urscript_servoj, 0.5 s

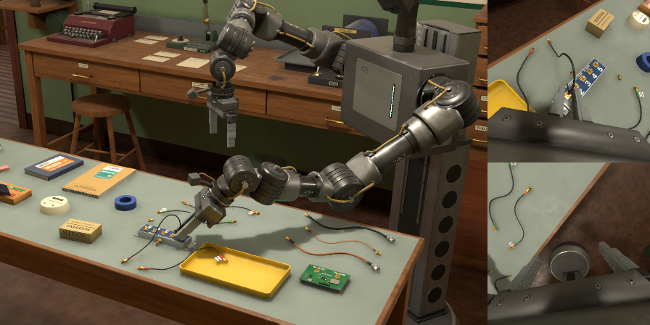R joints 116 11 -110 81 -80 28 158, 576 -123 152, 0 0 -100, 0 -100 0, 110. L joints 53 -9 11 61 -12 -73 -12, 817 163 39, 64 -25 -73, -35 -94 1, 15. Torso joints 611. Camera 1330 1506 849, -41 -82 -40, -90 45 2
servoj([2.0241, 0.1908, -1.9235, 1.4103, -1.3889, 0.4802, 2.7543]) # right
rq_move(0) # right
servoj([0.9275, -0.1510, 0.1945, 1.0619, -0.2168, -1.2692, -0.2153]) # left
rq_move(220) # left
set_torso([0.611])

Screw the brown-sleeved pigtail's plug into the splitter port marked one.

servoj([2.0240, 0.1917, -1.9243, 1.4091, -1.3887, 0.4803, 2.7527]) # right
servoj([1.0398, -0.1196, -0.5356, 0.8409, 0.5598, -1.2783, 0.3144]) # left
